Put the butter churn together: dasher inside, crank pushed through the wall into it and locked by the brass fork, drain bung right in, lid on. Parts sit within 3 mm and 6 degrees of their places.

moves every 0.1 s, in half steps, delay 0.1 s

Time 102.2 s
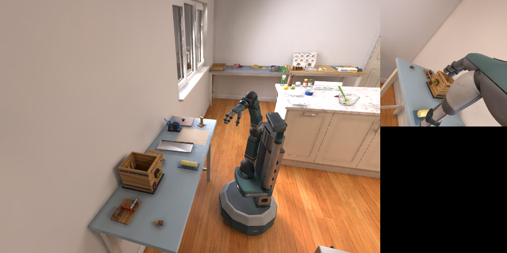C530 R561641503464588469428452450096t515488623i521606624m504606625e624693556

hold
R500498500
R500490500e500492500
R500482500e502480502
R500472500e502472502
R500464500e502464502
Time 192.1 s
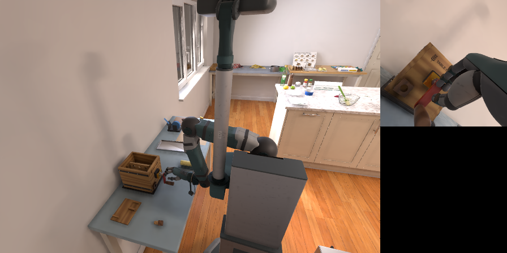C530 R456700450424558530446418521016t515531624i521562626m504563626e495606438

R483500508
hold
Rm500505501
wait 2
R508500499m500504502
R520492498
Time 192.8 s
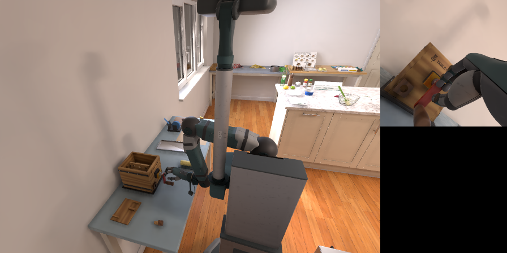C530 R456700450424558530446418521016t515532624i521561625m504563625e495606438

R528474495m500499500
R532452495502502498500i500509500m500496498
R531446493509500493500i499490499m500496498
R523450492517500486500i499482498
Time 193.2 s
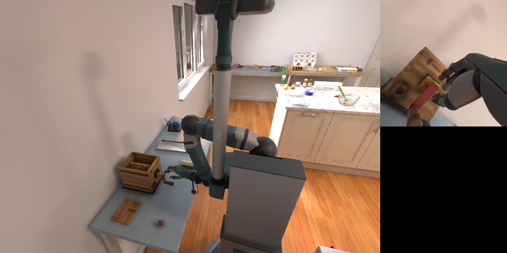C530 R461695448424558530446419521027t515531624i522581628m504565626e496602438

R510466495520498482500i499483498
R502484498515498486500
Ri500496499
hold
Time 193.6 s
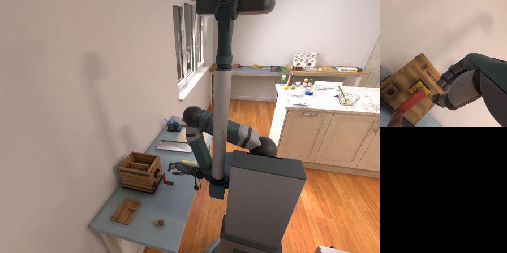C530 R464688447430561537438423511017t515531624i521563626m504562625e499591437

hold
R488490503507498487500t500488500i500512500m500512500
R474478505516496476500t500482500i500518500m500517500
R470472505519494472500
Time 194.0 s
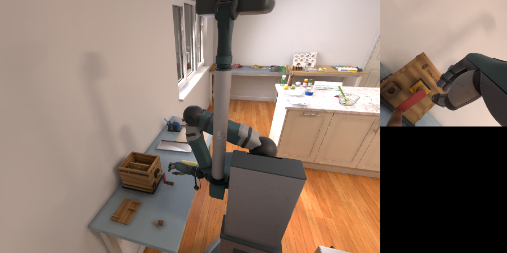C530 R463687448432563538435425509020t515530624i521564625m504564625e500588436

R472474505521494472500t500491500i500508500
R480478502523492473500
R486480499526490477500
R492484499528490479500
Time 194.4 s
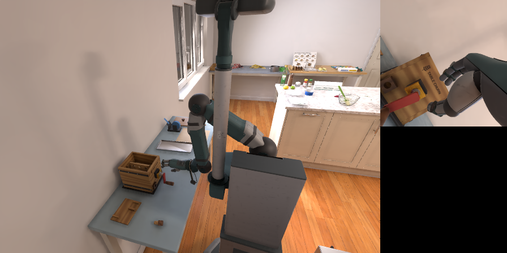C530 R458682449445569547420440493051t515514625i521579625m504579625e508571431

R492484499528490479500
R492484499528488479500
R492486497526488481500
R492486497526488481500
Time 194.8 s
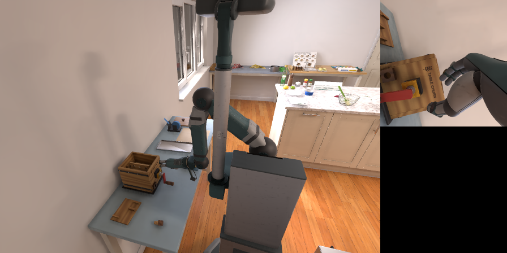C530 R457679450450567555414454478051t515514625i521579626m504579625e511566429

R492484499528488481500
R494484499528486481500
R494486499526486481500
R492486499526486481500
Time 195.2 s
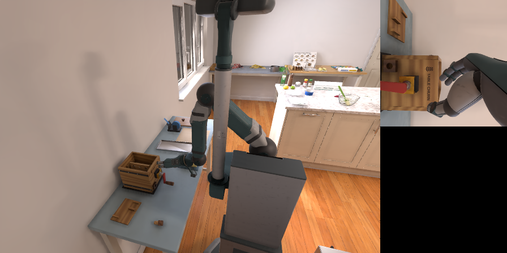C530 R455675449454561565412475461051t515514625i521579626m504579625e517560425

R492486499526486483500
R494486499526486483500
R494486499526486483500
R496492500517490488500
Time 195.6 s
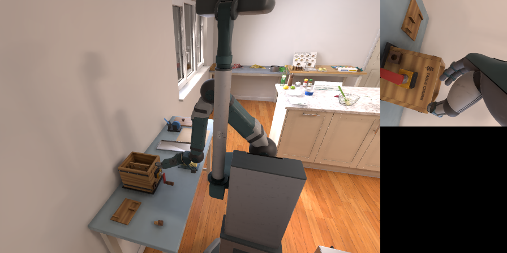C530 R453673450454554570414492450051t515514625i521579626m504579625e519557424

R498496500
hold
hold
B500500501
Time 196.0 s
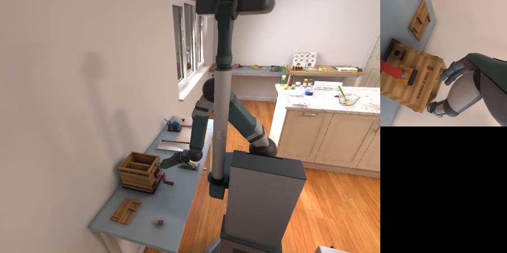C530 R453671450454551572416501446051t515514625i521579626m504579625e521555423

B500500511
B500500528
R500500498 B500500542
B500500543
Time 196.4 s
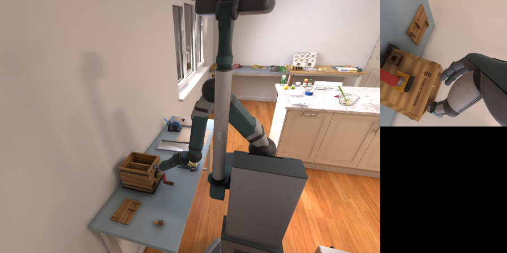C530 R450671444450551570419500442051t515514625i521579626m504579625e520555421

B500500531
B501500513
R502500502 B504500500
B509500496
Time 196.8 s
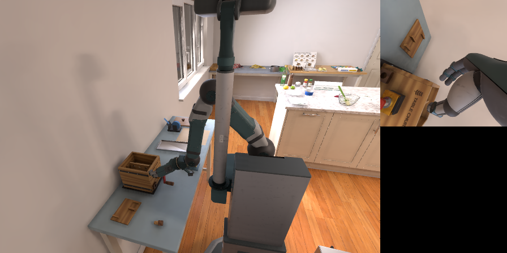C530 R447671435445551566423500436051t515514625i521579626m504579625e518555417

B515500495
R500500502 B522500494
B527500493
B533500492
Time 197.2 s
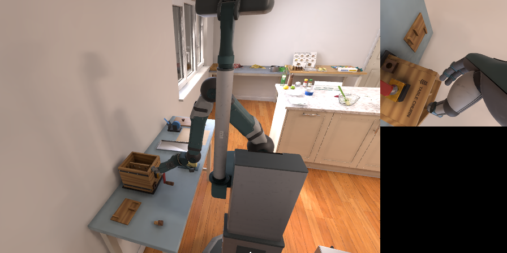C530 R449672443446551567422500437051t515514625i521579626m504579625e519555423

B538500491
B543499489
B548499488
B552499488
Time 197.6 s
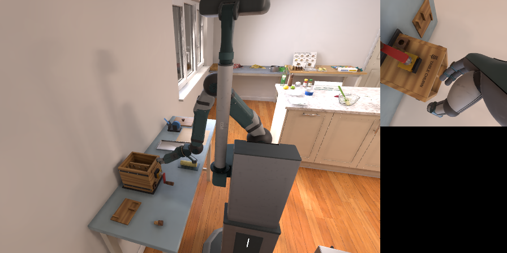C530 R454672463448551569420500440051t515514625i521579626m504579625e523555439

B556499489
B560499487
B564499486
B567499485
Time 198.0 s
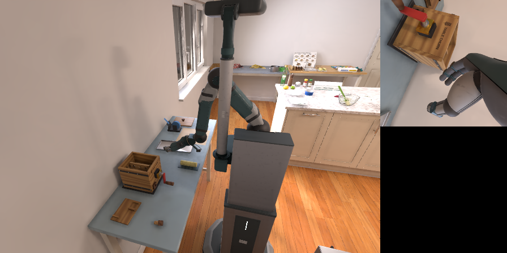C530 R462672490451551570418500442051t515514625i521579626m504579625e530555463

B570499484
B572499484
B575499483
B576499482
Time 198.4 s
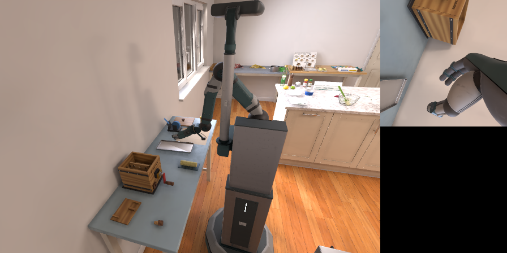C530 R473672524454551573416500446051t515514625i521579626m504579625e539555493

B577499482
B577499482
B577499482
B577499482
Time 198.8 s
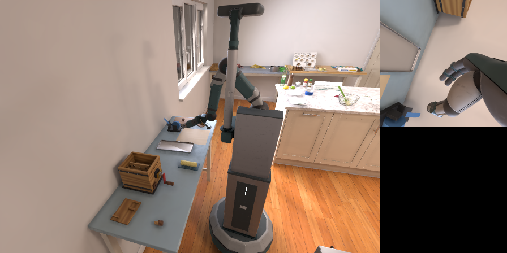C530 R489672565458551575413500451051t515514625i521579626m504579625e555555534

B577498482
B576498482
B574499483
B572499485
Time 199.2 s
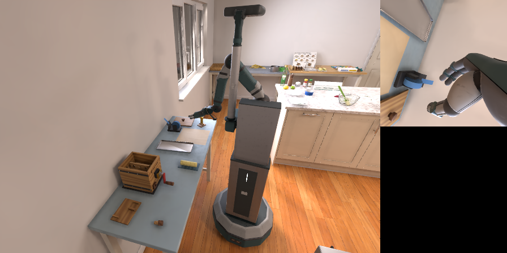C530 R503672596462551577410500456051t515514625i521579626m504579625e566555558

B569499484
B566499484
B563499486
B560499486
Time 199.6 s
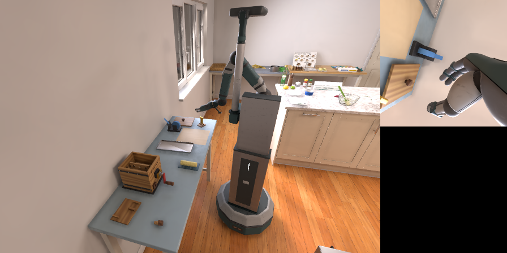C530 R519672626466551579408500460051t515514625i521579626m504579625e580555586

B555499488
B551499489
B547499490
B542499491
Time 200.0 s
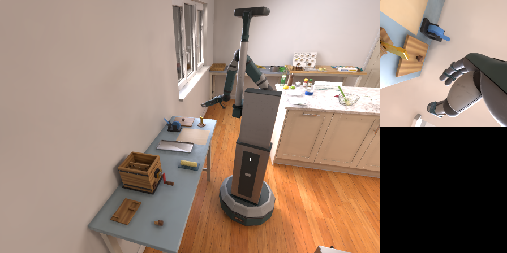C530 R532672650468551580407500463051t515514625i521579626m504579625e592555609

B537500493
B531500494
B526500494
B520500494
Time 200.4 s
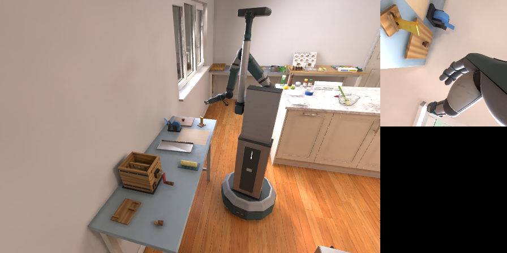C530 R542672666470551580406500465051t515514625i521579626m504579625e603555626

B515500496
B508500497
B504500499
B503500503
